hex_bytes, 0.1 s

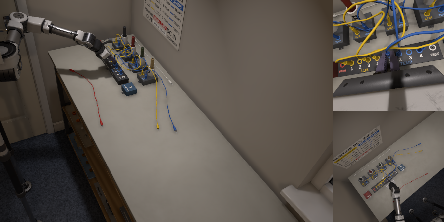R -210 1121 1582, 55 77 33, 50 0 -86, 11. Base. Camera 2047, 7 69 72, 99 -10 0

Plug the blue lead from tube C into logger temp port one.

7EE8008117F78077F4FED800800800
